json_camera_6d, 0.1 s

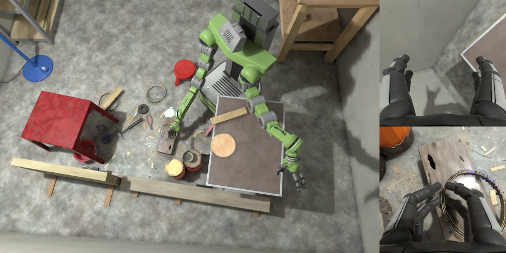R -153 87 2276, -27 76 59, -85 -48 22, 6, tips 18 -10 146, 18 12 146, -18 12 146, -18 -11 147. L 552 291 1394, 15 83 54, -45 -42 78, 126, tips 18 74 147, 18 -74 147, -18 -74 147, -18 74 147. Camera 2246, -6 -32 -95
{"right": {"position": [-0.153, 0.087, 2.276], "rotation": [-0.454, 0.444, -0.772, -0.849, -0.478, 0.224], "gripper": 0.006, "thumb": [0.018, -0.010, 0.146], "index": [0.018, 0.012, 0.146], "middle": [-0.018, 0.012, 0.146], "ring": [-0.018, -0.011, 0.147]}, "left": {"position": [0.552, 0.291, 1.394], "rotation": [-0.878, 0.363, -0.312, -0.454, -0.424, 0.784], "gripper": 0.126, "thumb": [0.018, 0.074, 0.147], "index": [0.018, -0.074, 0.147], "middle": [-0.018, -0.074, 0.147], "ring": [-0.018, 0.074, 0.147]}}

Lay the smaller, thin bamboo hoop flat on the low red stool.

{"right": {"position": [-0.153, 0.087, 2.276], "rotation": [-0.454, 0.444, -0.772, -0.849, -0.478, 0.224], "gripper": 0.000, "thumb": [0.018, -0.006, 0.146], "index": [0.018, 0.008, 0.146], "middle": [-0.018, 0.008, 0.146], "ring": [-0.018, -0.006, 0.147]}, "left": {"position": [0.552, 0.291, 1.394], "rotation": [-0.878, 0.363, -0.312, -0.454, -0.424, 0.784], "gripper": 0.126, "thumb": [0.018, 0.074, 0.147], "index": [0.018, -0.074, 0.147], "middle": [-0.018, -0.074, 0.147], "ring": [-0.018, 0.074, 0.147]}}
